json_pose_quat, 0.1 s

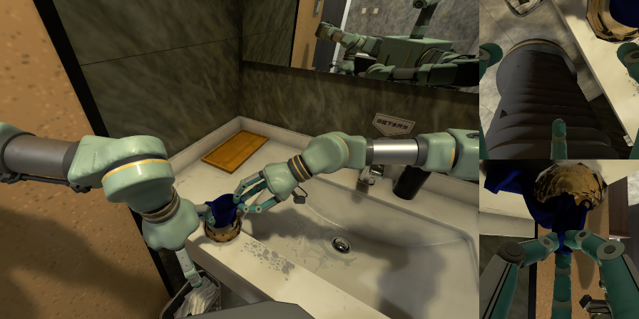R 472 -85 108, 14 77 -62, -80 46 38, 4, tips 0 -6 147, 10 7 148, -7 10 147. L 369 46 101, 13 -13 -98, 68 -71 18, 122, tips 0 70 147, 59 -34 147, -59 -34 147. Base. Head -10 36. Camera 111 -16 503, 79 -14 -59, -17 -98 0
{"right": {"position": [0.472, -0.085, 0.108], "rotation": [0.253, -0.383, 0.815, 0.354], "gripper": 0.004, "thumb": [0.000, -0.006, 0.147], "index": [0.010, 0.007, 0.148], "middle": [-0.007, 0.010, 0.147]}, "left": {"position": [0.369, 0.046, 0.101], "rotation": [0.082, 0.925, 0.370, 0.035], "gripper": 0.122, "thumb": [0.000, 0.070, 0.147], "index": [0.059, -0.034, 0.147], "middle": [-0.059, -0.034, 0.147]}, "base": [0.000, 0.000, 0.000], "head": [-0.174, 0.628]}

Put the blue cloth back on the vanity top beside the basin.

{"right": {"position": [0.501, -0.075, 0.160], "rotation": [0.256, -0.416, 0.809, 0.328], "gripper": 0.012, "thumb": [0.000, 0.013, 0.136], "index": [-0.014, -0.008, 0.132], "middle": [0.012, -0.007, 0.132]}, "left": {"position": [0.358, 0.053, 0.107], "rotation": [0.080, 0.925, 0.370, 0.033], "gripper": 0.125, "thumb": [0.000, 0.071, 0.146], "index": [0.061, -0.036, 0.147], "middle": [-0.061, -0.035, 0.147]}}
